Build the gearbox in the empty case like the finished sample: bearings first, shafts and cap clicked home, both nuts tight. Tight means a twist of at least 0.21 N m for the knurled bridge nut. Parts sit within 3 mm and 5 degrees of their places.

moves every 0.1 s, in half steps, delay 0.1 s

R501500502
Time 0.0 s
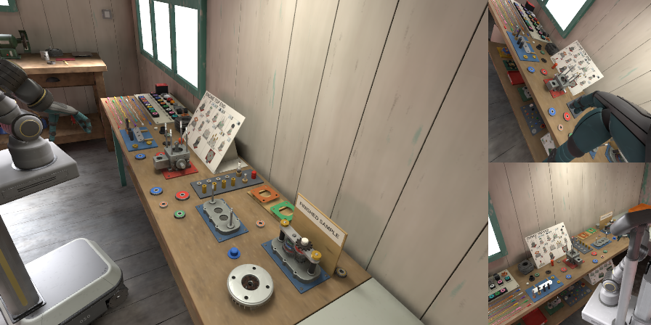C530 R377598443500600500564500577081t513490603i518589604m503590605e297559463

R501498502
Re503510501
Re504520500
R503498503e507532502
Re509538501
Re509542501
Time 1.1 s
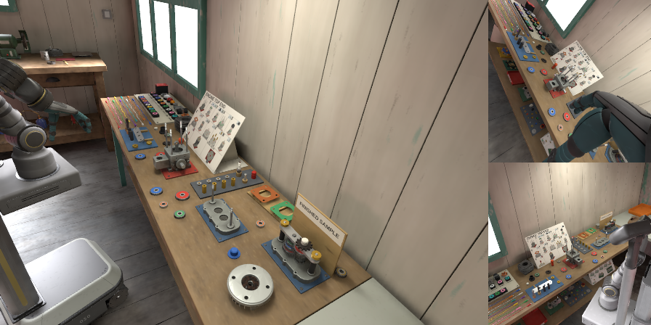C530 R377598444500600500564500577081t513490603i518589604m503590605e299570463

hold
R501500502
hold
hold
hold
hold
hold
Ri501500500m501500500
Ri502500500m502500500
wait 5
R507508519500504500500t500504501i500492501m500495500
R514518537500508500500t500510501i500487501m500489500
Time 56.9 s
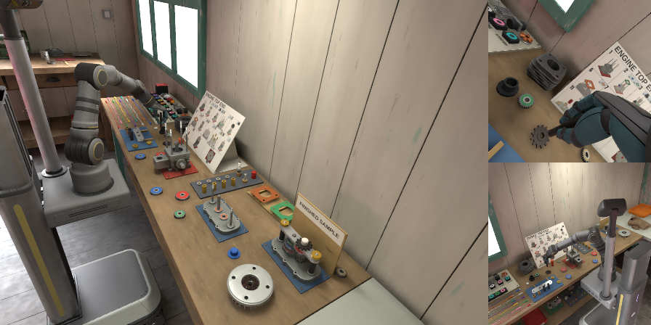C530 R409647589500600500585500552004t513531605i520548605m505546606e371570502

R649478419
R646478411
R645476407
R638476401
R634476396
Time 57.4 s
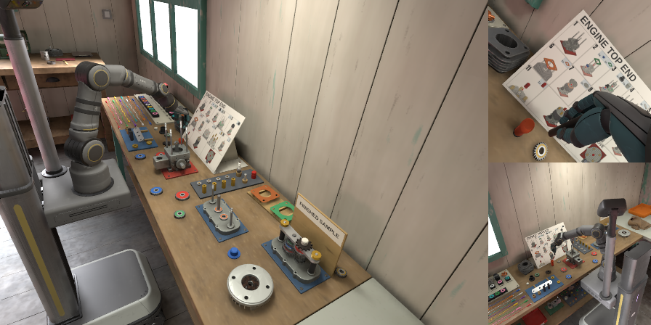C530 R440642570499600500585501552004t513531605i520548605m505546606e377568494

R630476390
R625476383
R616476377
R611476373t499509497
R604476367
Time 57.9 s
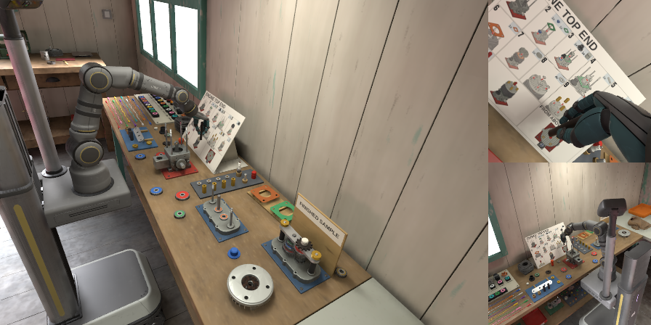C530 R466637545499600500585500552004t513531605i520548605m505546606e383567488

R600478362
R592478357
R586478353
R578478349
R573478347
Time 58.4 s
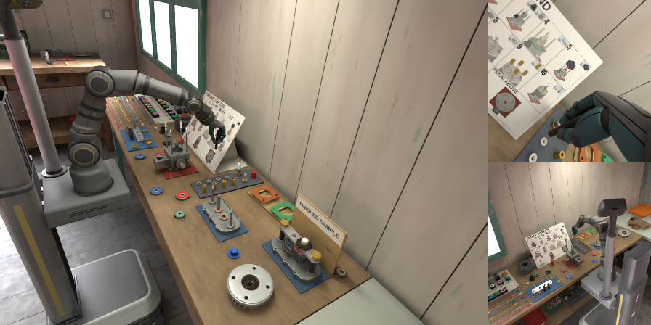C530 R484633517500600500585500552004t513531605i520548605m505547606e388568483

R566478345
R561478343
R558482342
R554488341
R546512344
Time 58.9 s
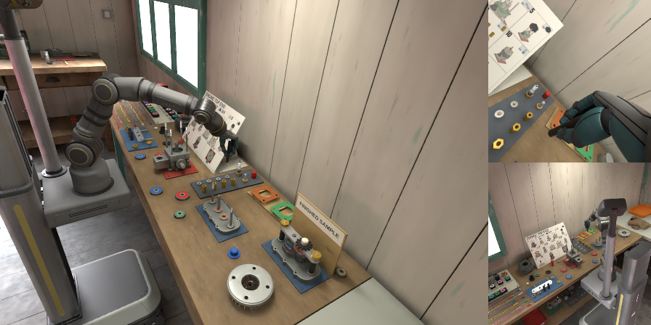C530 R497629484500600500585500552004t513531605i520548605m505547606e398572476

R538542349
R518580365
R500608385
R481624409e520524463
R472624430500502500500e514520469
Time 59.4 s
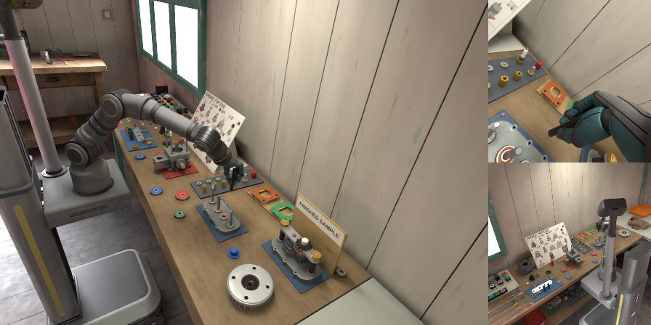C530 R501642454500600500585500552004t513531605i520548605m505547606e408581465

R472604455e511514477
R479578474e508512482
R488544490e505506492
R494520496
hold
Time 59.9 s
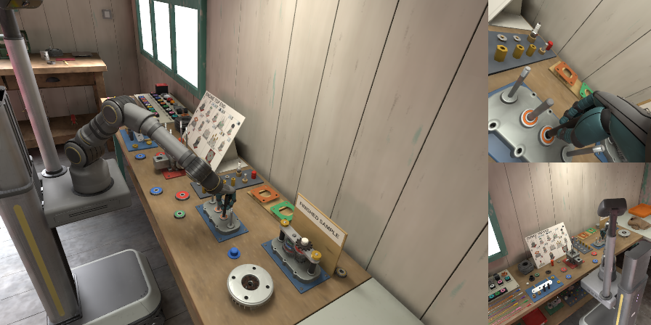C530 R497661446500600500586500552004t513531605i520548605m505547606e411584460

hold
hold
R501498502
hold
hold
R499498503
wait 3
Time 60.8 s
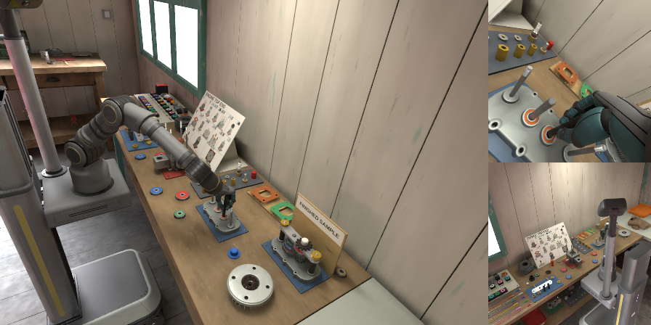C530 R497661446500600500586500552004t513531605i520548605m505547606e410584460

R501500502
Rt498509497
hold
R500502500500500496500
R502506499
R502510499
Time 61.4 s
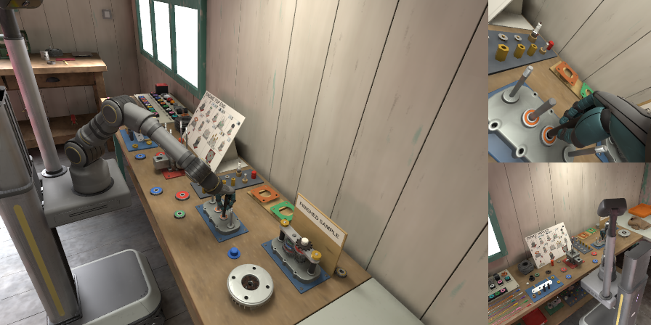C530 R497662446501600500586499552004t512531604i520548605m505547606e410584460

R502510499
hold
hold
hold
hold
Rt500508498m500494497
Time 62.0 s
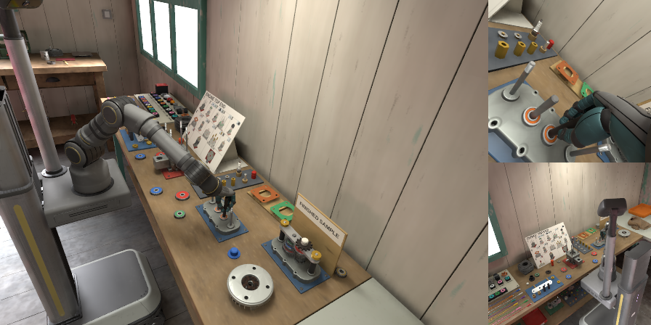C530 R497663446502600500586498552004t512531604i520548605m505547606e411584459

R500500500
hold
hold
R500508500
R500514500t501510497
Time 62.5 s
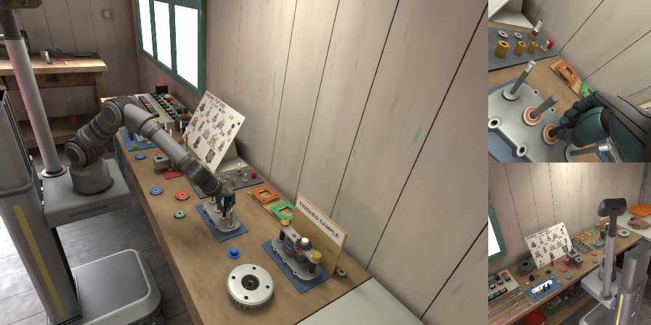C530 R497663446502600500586498552004t512530605i520547605m505546606e411584459

R498514501
hold
hold
hold
Rt500507498i500497499m500496498
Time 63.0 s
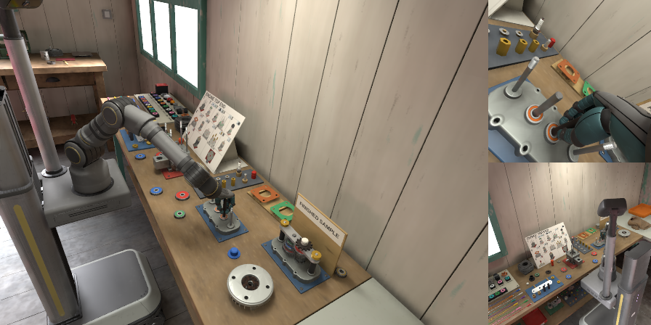C530 R497665446502600500586498552004t512530605i520547605m505546606e411585459

Rt500502499i500499499m500499499
Rt500499500i500501500m500501500
Rt500499500i499502500m500501500
Rt500498500m500502500
Rt500498500i500503500m500503500
Rt500495500i500506500m500508500
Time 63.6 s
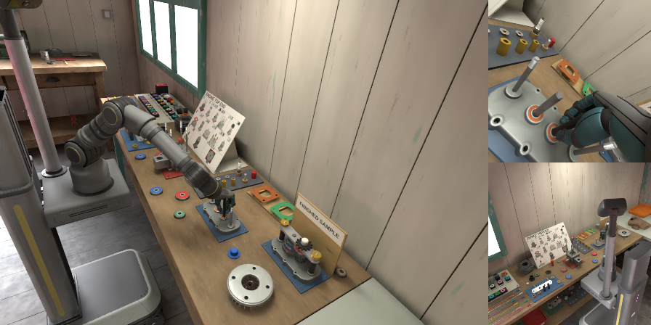C530 R497665446502600500586498552008t512528605i519550605m505548606e411585459

Rt500494500i500508500m500509500
Ri500505500m500506499
Rt501497499
hold
hold
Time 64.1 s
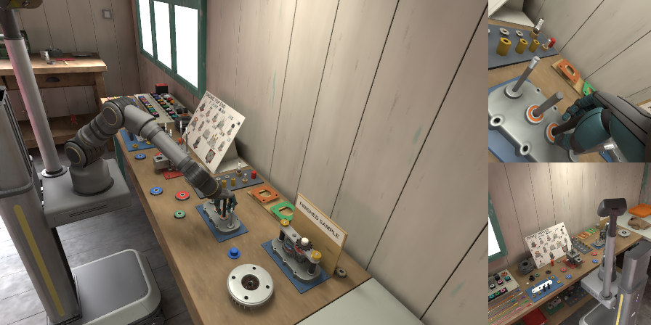C530 R497665446502600500586498552022t512522605i520557605m505557605e411585459

R502498499
R502492499
R500484500
R500472500
R500458500
